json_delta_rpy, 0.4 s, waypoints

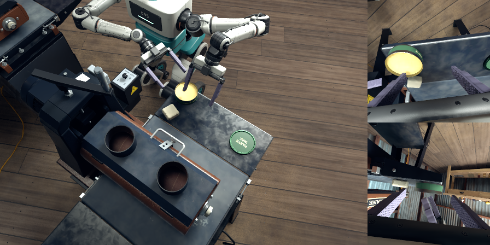R 335 310 877, 20 93 -31, -98 21 0, 128. L 360 470 899, 52 1 -85, -3 100 -1, 128. Camera 919 786 1914, -36 -26 -90, -58 81 0

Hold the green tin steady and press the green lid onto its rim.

{"right": {"position": {"x": 2.2, "y": 11.7, "z": -6.7}, "rotation": {"roll": 0.1, "pitch": 0.0, "yaw": -0.1}}, "left": {"position": {"x": 26.8, "y": 160.5, "z": -1.7}, "rotation": {"roll": 0.6, "pitch": -4.1, "yaw": 17.3}}}
